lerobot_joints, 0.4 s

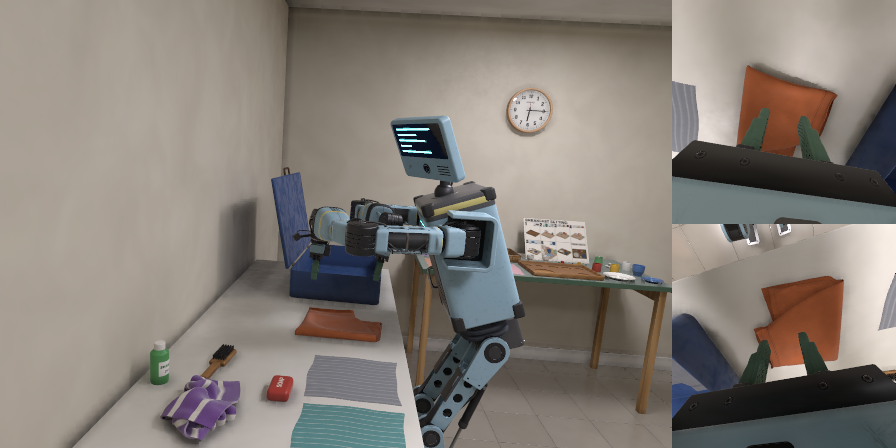R joints 110 7 -89 124 -98 95 -63, 302 24 201, 17 0 -99, 1 100 0, 40. L joints 110 22 -88 89 86 -90 67, 529 75 202, 8 -1 -100, 1 -100 1, 40. Torso joints 460. Base. Camera 353 1761 662, 6 -99 -16, -100 -7 6
{"right_j1.pos": 110.4, "right_j2.pos": 7.1, "right_j3.pos": -88.8, "right_j4.pos": 124.1, "right_j5.pos": -97.8, "right_j6.pos": 95.2, "right_j7.pos": -63.1, "right_grip.pos": 37, "left_j1.pos": 109.8, "left_j2.pos": 21.8, "left_j3.pos": -88.0, "left_j4.pos": 88.8, "left_j5.pos": 86.0, "left_j6.pos": -89.9, "left_j7.pos": 67.5, "left_grip.pos": 37, "t1.pos": 459.7, "forward.pos": 0.0, "left.pos": 0.0, "turn_left.pos": 0.0}

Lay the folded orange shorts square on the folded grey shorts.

{"right_j1.pos": 110.4, "right_j2.pos": 6.4, "right_j3.pos": -88.8, "right_j4.pos": 123.7, "right_j5.pos": -97.7, "right_j6.pos": 95.3, "right_j7.pos": -62.8, "right_grip.pos": 37, "left_j1.pos": 109.7, "left_j2.pos": 22.5, "left_j3.pos": -87.9, "left_j4.pos": 89.6, "left_j5.pos": 85.9, "left_j6.pos": -89.8, "left_j7.pos": 67.6, "left_grip.pos": 37, "t1.pos": 459.7, "forward.pos": -4.2, "left.pos": 13.1, "turn_left.pos": 0.0}
